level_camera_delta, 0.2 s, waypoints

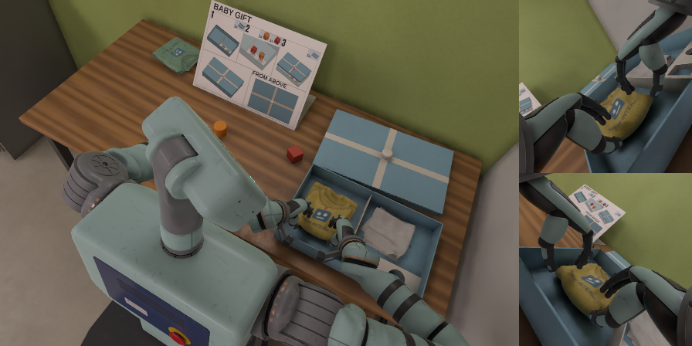R 259 930 427, -15 96 25, 22 -22 95, 32, tips 12 17 104, 18 62 105, 3 62 105. L 180 931 466, 29 96 1, -67 21 -71, 33, tips 13 -17 105, 18 -62 106, 3 -62 105. Base. Camera 994, 5 83 55, 100 -7 0

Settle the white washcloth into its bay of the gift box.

R500485502497498499501t500500500i500500500m500500500 L498485503499501503499t500500500i500500500m500500500 B500500500
